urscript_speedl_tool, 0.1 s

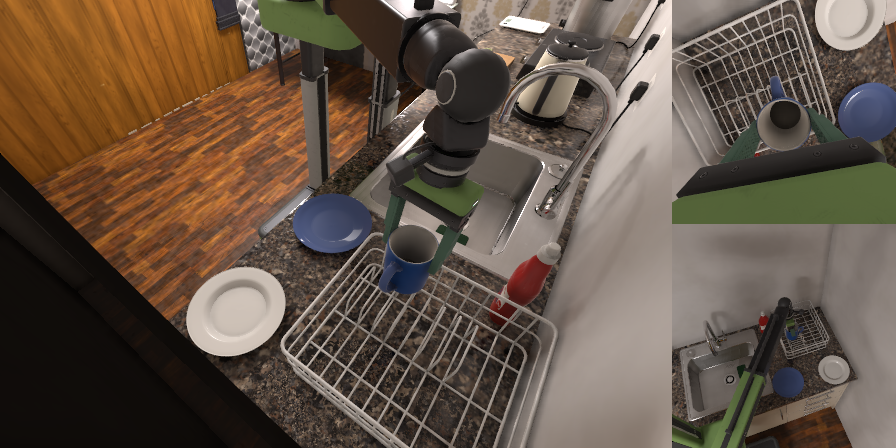R 119 427 317, -10 99 -11, -73 0 69, 78. Camera 1558, 0 76 65, 100 1 0

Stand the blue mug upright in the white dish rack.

speedl(in_tool([0.106, 0.015, 0.019, 0.09, 0.03, -0.66]), a=5)
rq_move(127)
